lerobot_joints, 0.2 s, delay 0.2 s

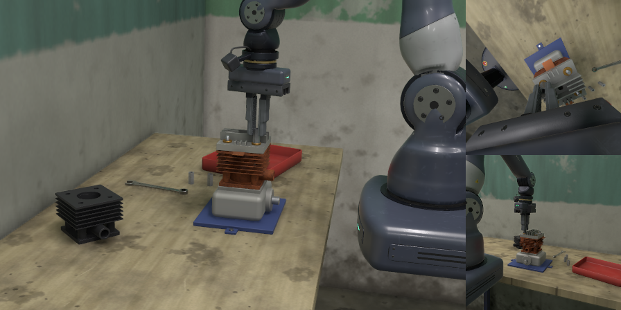R joints 14 18 110 0 52 90, 382 -79 951, 1 0 -100, 97 -24 1, 11. Torso joints 490. Base. Camera 203 1101 1238, 18 -94 -27, -98 -20 3
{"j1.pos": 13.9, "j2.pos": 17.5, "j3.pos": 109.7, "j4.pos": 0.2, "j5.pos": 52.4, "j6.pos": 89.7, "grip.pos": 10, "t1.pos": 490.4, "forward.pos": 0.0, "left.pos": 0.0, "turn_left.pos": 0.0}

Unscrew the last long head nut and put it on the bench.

{"j1.pos": 13.9, "j2.pos": 17.4, "j3.pos": 109.9, "j4.pos": 0.2, "j5.pos": 52.1, "j6.pos": 39.4, "grip.pos": 0, "t1.pos": 490.3, "forward.pos": -0.1, "left.pos": -0.1, "turn_left.pos": 0.0}
